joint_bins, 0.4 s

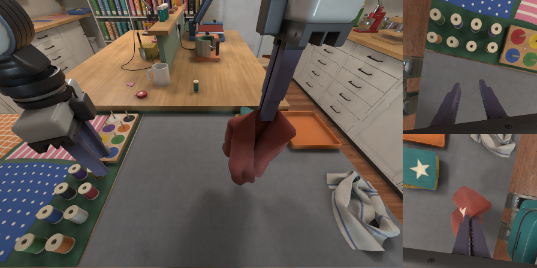R joints 144 27 -117 97 -39 92 147, 374 -121 1087, -9 0 -100, -100 -1 9, 4. L joints 98 57 -74 125 107 -106 1, 344 227 971, 0 0 -100, 94 35 0, 41. Torso joints 287. Base. Head 0 46. Camera 151 0 1258, 70 0 -72, 0 -100 0

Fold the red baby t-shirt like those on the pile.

128 122 131 148 158 122 144 0 128 128 128 128 128 128 128 81 128 128 128 128 128 128
